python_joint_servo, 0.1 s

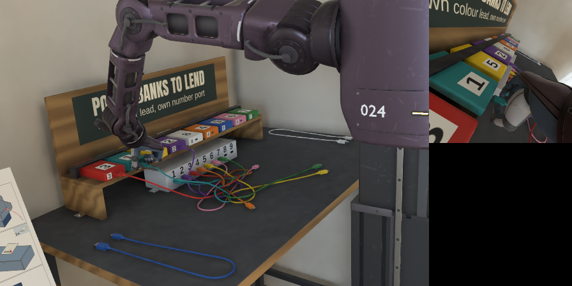R joints -25 107 -74 79 -65 35 -20, -30 -669 936, -6 -27 -96, -100 3 5, 8, tips 14 25 90, 15 54 92, 5 36 62, -8 34 55, -18 33 50. Torso joints 753. Base. Camera 755 170 1322, -76 -59 -29, -59 80 -9
arm.servo_j([-0.445, 1.866, -1.289, 1.380, -1.139, 0.617, -0.348])
arm.gripper.move(0.008)
arm.move_thumb(0.014, 0.025, 0.090)
arm.move_index(0.015, 0.054, 0.092)
arm.move_middle(0.005, 0.036, 0.062)
arm.move_ring(-0.008, 0.034, 0.055)
arm.move_little(-0.018, 0.033, 0.050)
torso.move(0.753)
base.move(0.000, 0.000, 0.000)

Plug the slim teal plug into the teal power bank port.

arm.servo_j([-0.464, 1.888, -1.279, 1.436, -1.171, 0.596, -0.293])
arm.move_little(-0.017, 0.033, 0.049)
